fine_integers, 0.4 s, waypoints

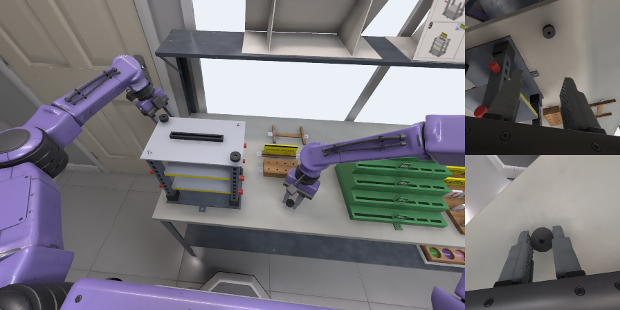R 416 -169 47, -22 12 -97, 48 88 0, 27. L 632 302 179, -3 -37 -93, 89 -43 15, 47. Base. Head 6 52. Camera 126 7 653, 62 6 -78, 10 -99 0
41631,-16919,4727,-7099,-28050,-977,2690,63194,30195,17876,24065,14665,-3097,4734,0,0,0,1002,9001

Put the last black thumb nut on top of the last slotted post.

41621,-16897,4732,-7097,-28044,-969,39,65135,28384,5218,19395,19963,-4445,4734,5,2,0,998,8993
